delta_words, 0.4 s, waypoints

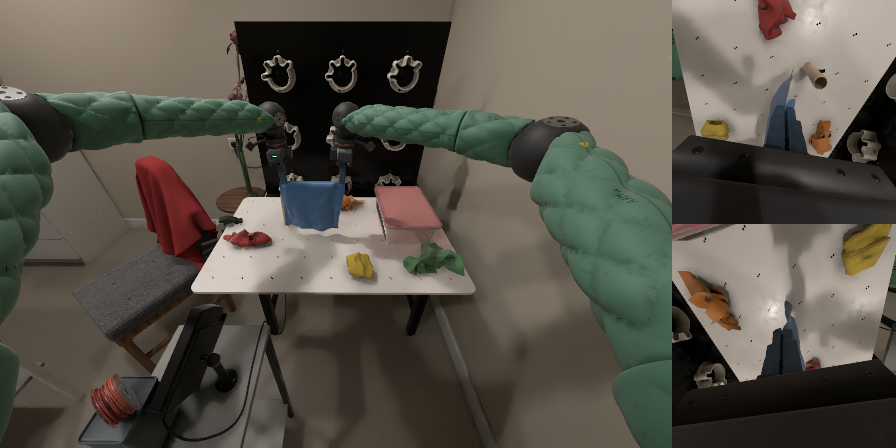R 22 393 790, -6 100 0, 0 0 -100, 2. L -186 392 789, 6 100 0, 0 0 100, 2. Base. Head 2 36. Camera 636, 0 60 80, 100 0 0

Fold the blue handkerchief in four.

R down 17 near 22 tipaway 0 close 2 L right 1 down 17 near 22 ccw 1 open 1 B500500500 E496495
